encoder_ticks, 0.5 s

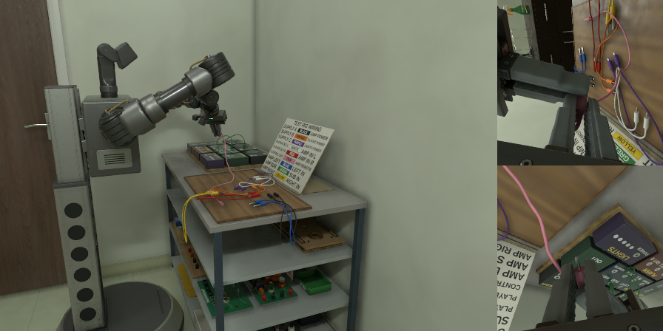R joints 120 10 -99 110 -55 2 141, 500 58 224, 31 42 -85, -82 58 -1, 11. L joints 96 47 -91 110 -29 28 155, 512 79 230, -2 -90 -44, 28 41 -86, 11. Torso joints 634. Base. Camera 39 -1516 501, 35 90 -26, 93 -36 0
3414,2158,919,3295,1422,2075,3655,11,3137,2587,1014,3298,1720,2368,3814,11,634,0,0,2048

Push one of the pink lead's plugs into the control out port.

3413,2157,918,3294,1422,2076,3654,28,3136,2588,1014,3297,1721,2370,3813,0,634,0,0,2048
